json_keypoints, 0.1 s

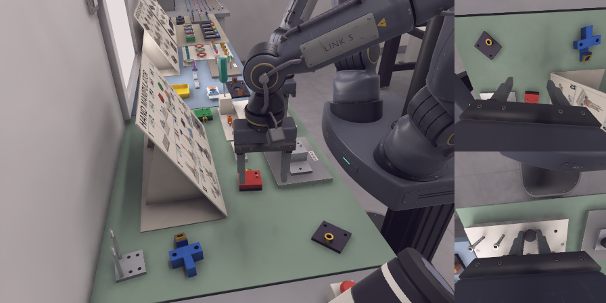R 295 -178 818, -1 0 -100, 0 100 0, 24. L 459 243 907, 0 0 -100, 99 -12 0, 72. Base. Camera 587 753 1323, -10 -82 -56, -99 14 -4
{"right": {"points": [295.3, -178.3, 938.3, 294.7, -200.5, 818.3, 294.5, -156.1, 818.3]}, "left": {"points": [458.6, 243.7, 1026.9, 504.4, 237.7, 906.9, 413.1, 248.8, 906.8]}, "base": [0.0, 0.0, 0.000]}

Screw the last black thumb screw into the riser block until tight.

{"right": {"points": [294.8, -178.4, 938.8, 294.5, -188.4, 818.8, 294.4, -168.4, 818.8]}, "left": {"points": [458.0, 243.5, 1027.2, 503.8, 237.5, 907.3, 412.5, 248.6, 907.1]}}
